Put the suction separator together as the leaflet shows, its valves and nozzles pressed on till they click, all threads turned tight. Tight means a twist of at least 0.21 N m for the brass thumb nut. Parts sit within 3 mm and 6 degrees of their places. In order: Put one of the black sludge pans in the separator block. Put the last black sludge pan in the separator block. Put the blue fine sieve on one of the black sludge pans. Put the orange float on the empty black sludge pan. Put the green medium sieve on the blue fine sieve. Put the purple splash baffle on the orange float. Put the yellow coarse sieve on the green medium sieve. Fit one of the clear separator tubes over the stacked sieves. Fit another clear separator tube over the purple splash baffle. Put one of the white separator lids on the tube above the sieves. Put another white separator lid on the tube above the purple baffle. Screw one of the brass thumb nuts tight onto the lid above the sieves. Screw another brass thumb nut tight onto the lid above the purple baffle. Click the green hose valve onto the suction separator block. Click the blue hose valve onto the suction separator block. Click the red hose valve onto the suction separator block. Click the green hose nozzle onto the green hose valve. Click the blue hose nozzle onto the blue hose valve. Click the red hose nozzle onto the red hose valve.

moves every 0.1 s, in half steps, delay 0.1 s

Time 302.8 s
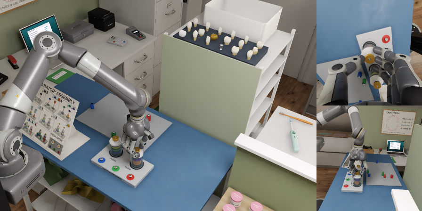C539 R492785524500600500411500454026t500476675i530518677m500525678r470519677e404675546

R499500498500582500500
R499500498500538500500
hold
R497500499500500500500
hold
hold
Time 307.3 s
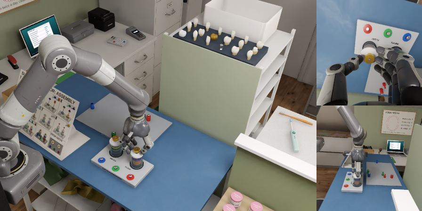C539 R492785524500600500407500537033t500471676i530527678m500527678r470527678e430647489

R500500500500500500500
hold
hold
hold
Rt500505500i500497500m500496500r500496500
Rt500511500i500489500m500489500r500489500
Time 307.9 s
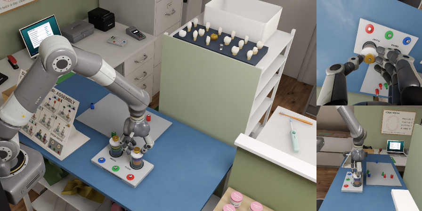C539 R492785524500600500407500536033t500471676i530527678m500527678r470527678e430647489

Rt500505499i500498500m500498500r500497500
Rt500510496i500496498m500495498r500495498
Rt500516493i500495497m500492496r500495497
Rt500517493m500490497r500494497
R498498501500508500500t500517494i500494499m500488497r500494499
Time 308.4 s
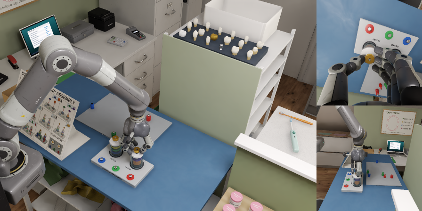C539 R492785524500600500407500536023t500478675i530519676m500524678r470518676e430647489

R496498500500546500500t500515494m500487496r500496499
R494498501500586500500t500515494i500497500m500486496r500497500
R495498503500604500500t500515494i500497500m500485496r500497500
R495498503500610500500r500498500e481500538
R496498505500610500500
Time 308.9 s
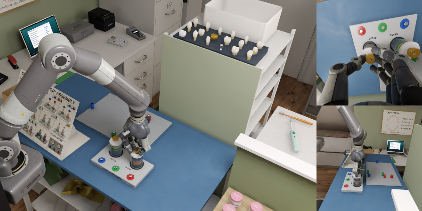C539 R492785523500600500447500585023t500479675i530513675m500525678r470512675e427647495

R496498505500608500500t500516494m500484496
R499498506500608500500r500499500
R499498506500608500500
R500500504500610500500
R501500506500610500500
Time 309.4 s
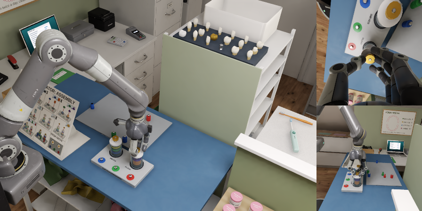C539 R491785523500600500536500593022t500479675i530512675m500524679r470511675e424647502

R501500506499608498500
R503500505499608498500e480512548
R503500505500610500500
R505500504500602500500
R504498502500564500500
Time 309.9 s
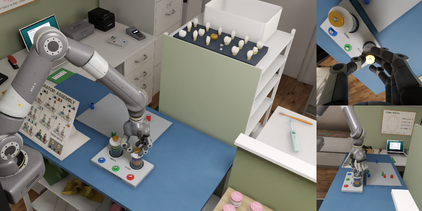C539 R491785524500600500600500507023t500479675i530512675m500524679r470511675e418651515

hold
R506500501
hold
R506500501500510500500
R506500501500548500500
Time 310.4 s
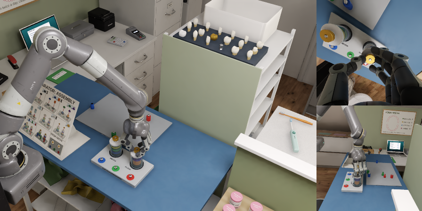C539 R491785524500600500599500489023t500479675i530512675m500525679r470511675e417651516

R506500501500582500500
R506500501500562500500
hold
R509498504500506500500m500483494
hold
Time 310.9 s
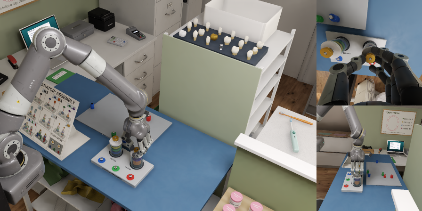C539 R490786523499600500587500450023t500479675i530512675m500525679r470511675e415653521

hold
R509498504501548497500
R509498504501586497500
R510498505501564497500
R511500503500524500500t500516494
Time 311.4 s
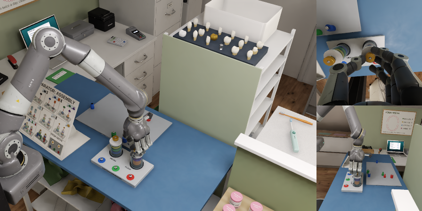C539 R490785524500600500566500425022t500479675i530512675m500524679r470511675e413655524

hold
hold
Rt500515495r500501500
Rt500504501i500515505m500495500r500516505
Rt500477508i500549509m500519505r500550509
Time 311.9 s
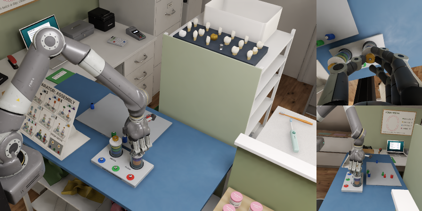C539 R491785524499600500558500419022t500479675i530512675m500525679r470511675e413656526

Rt500449507i500580500m500542506r500580500
Rt500438501i500587483m500552502r500588483
Rt500448494i500558480m500541496r500558480
Rt500468492i500528485m500530493r500529485
Rt500486495i500516489r500514490
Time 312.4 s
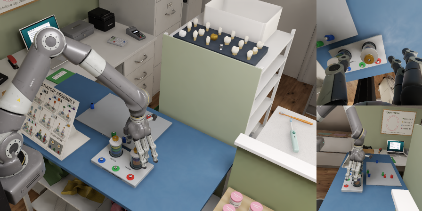C539 R492785524500600500558500419136t500418680i530610668m500577682r470610668e413656526

Rt500492497i500512491r500512490
R498496501t500500498i500509493m500499499
R497478502500498500500t500509498m500489499
R494458506500492500500t500510499
R484448524500474500500t500510499m500490499
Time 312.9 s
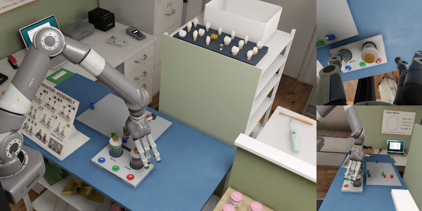C539 R491782524500600500559500419143t500416677i530624658m500582679r470620661e411653524

R472452543500456500500t500508499i500501499m500489499
R465476554500444500500t500507500m500488500
R463502558498440501500t500506500m500488500e479492501
R462520561498438501500t500507500m500487500e486502508
R462528561500438500500t500507499m500488500
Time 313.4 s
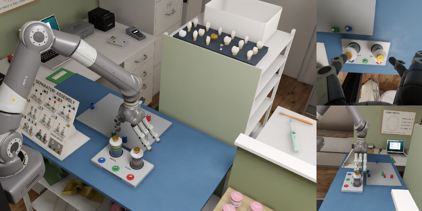C539 R483776537500600500589500455115t500427676i530624658m500565678r470619662e404649522

R461534559500438500500t500508499m500488500
R463536558500440500500t500508499m500488500
R462540561501440502500t500509500m500488500
R461540559501438502500t500509500m500488500
R463538558502438499500t500510500m500488500
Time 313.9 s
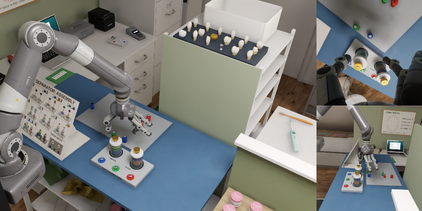C539 R473785552500600499600500507089t500436675i530623658m500548678r470619662e404651524

R463538558502440499500t500510500m500488500
R463538558500442500500t500510500m500488500
R467536553500446500500t500512500m500490500
R473528540503458501500t500512500m500495500
R482518528503470501500t500512500m500497500
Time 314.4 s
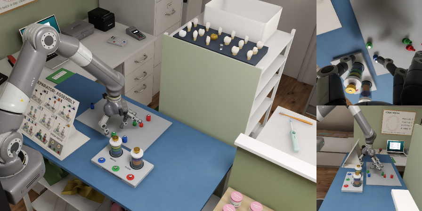C539 R462796569500600499577500564055t500452676i530623658m500530678r470619662e406656530

R490508513500484500500t500512500m500498500
R496502505t500512500
Rt500501500i500501499m500497500
Rt500506499i500499501m500488497r500503498
Rt500502500i500501498m500499500r500505495
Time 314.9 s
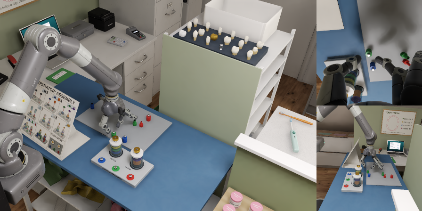C539 R461798572500600500570500571038t500465676i530623659m500526678r470619662e406657530

Rt500509498i500500499m500491497r500503497
R500504500t500503500i500502498m500506501r500504497
R500518500i500503497m500506501
R500532500t500500501i500503497
R500536500i500503497
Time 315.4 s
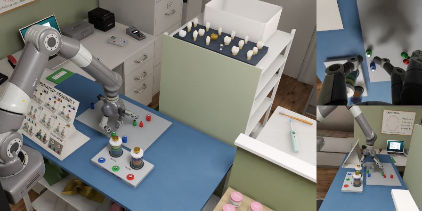C539 R461799572500600500570500571031t500470675i530620661m500524677r470625657e407658531

R502534499i500503497
R502528499i500506494
R499524498
R500516500i500507494
hold
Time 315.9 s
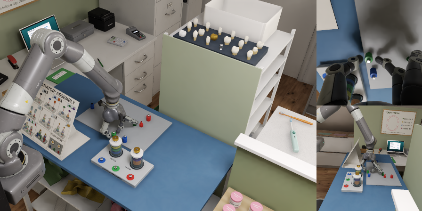C539 R461808572500600500570500571034t500470676i530619662m500527678r470624658e410663535

Ri500503497
Ri500503497
hold
Ri500505496
Rt500504500i500504497m500497500
